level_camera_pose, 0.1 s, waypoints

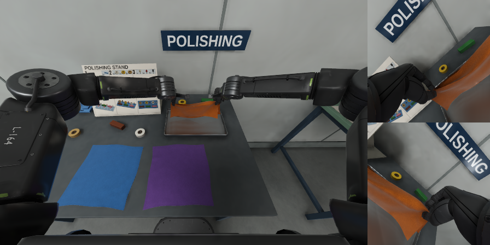R 168 405 502, 0 99 14, -1 -14 99, 3, tips 13 33 103, 18 46 105, 4 50 105, -10 42 102, -24 44 91. L -54 406 500, 0 99 13, 0 13 -99, 0, tips 14 -29 104, 16 -42 105, 6 -38 53, -8 -36 47, -18 -35 43. Base. Head 0 48. Camera 565, 0 75 67, 100 0 0
R542601375500599514499486599003t500500500i500500500m500500500r500500500l500500500 L487601375500599513500513401000t500500500i500500500m500500500r500500500l500500500 B500500500 E500500

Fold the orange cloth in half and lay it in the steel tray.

R543603382500598518500482598000t501510496i499493497m499496499l500501500 L487602382500598518501518402000t501486495i500512494r500501501l501501500 B500499500 E498500
